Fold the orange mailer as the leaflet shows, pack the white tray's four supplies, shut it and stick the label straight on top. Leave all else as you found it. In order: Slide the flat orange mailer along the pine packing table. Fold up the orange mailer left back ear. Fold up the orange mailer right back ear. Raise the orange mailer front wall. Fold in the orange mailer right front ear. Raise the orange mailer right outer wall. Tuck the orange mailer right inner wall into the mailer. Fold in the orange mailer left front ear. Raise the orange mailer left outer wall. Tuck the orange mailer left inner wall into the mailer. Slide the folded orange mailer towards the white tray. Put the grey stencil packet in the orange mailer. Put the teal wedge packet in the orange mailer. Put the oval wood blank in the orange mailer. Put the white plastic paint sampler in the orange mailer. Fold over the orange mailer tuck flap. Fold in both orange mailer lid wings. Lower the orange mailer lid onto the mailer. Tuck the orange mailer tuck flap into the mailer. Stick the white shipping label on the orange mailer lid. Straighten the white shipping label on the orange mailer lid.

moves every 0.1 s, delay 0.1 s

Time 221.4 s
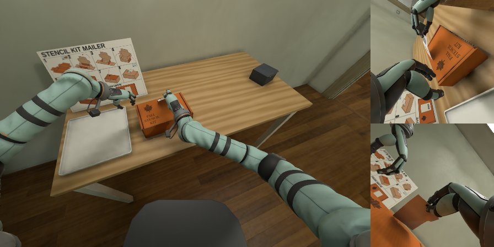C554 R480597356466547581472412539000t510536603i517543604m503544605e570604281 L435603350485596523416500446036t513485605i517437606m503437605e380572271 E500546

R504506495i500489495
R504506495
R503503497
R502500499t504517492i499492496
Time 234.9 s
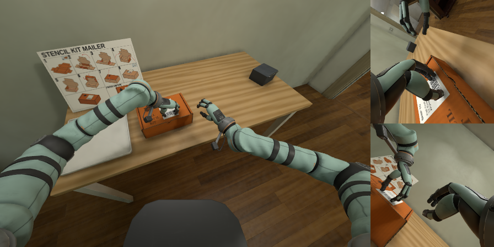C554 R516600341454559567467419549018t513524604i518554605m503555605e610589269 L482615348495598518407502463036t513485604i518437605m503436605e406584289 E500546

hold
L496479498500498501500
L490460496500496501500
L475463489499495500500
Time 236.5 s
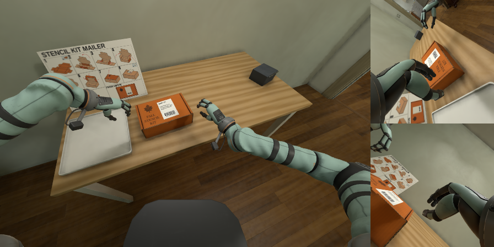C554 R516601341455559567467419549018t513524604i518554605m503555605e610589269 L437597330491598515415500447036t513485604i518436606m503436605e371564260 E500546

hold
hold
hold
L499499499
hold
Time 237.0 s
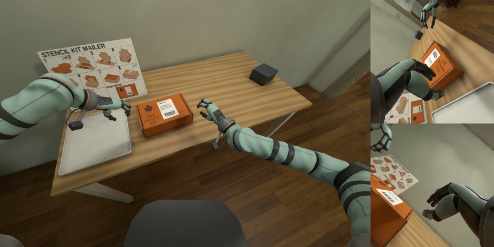C554 R516600341455559567467419549018t513524604i518554605m503555605e610589269 L437597330491598515415500447036t513485604i518436606m503436605e371564260 E500546

hold
L500499499
hold
hold
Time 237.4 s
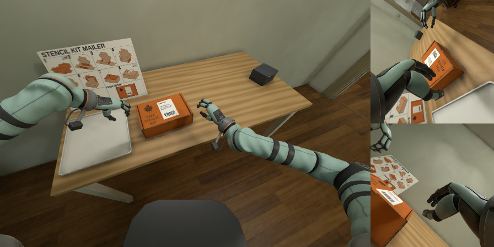C554 R516600341455559567467419549018t513524604i518554605m503555605e610589269 L436597330491598515415500447036t513485604i518436606m503436605e371564260 E500546

hold
hold
hold
hold
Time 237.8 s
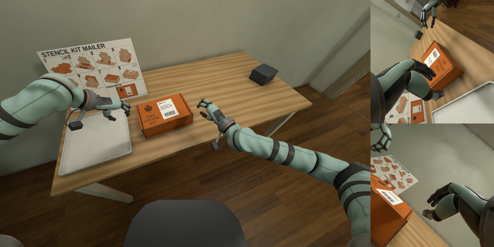C554 R516600341455559567467419549018t513524604i518554605m503555605e610589269 L436597330490598515415500447036t513485604i518436606m503436605e371564260 E500546

done
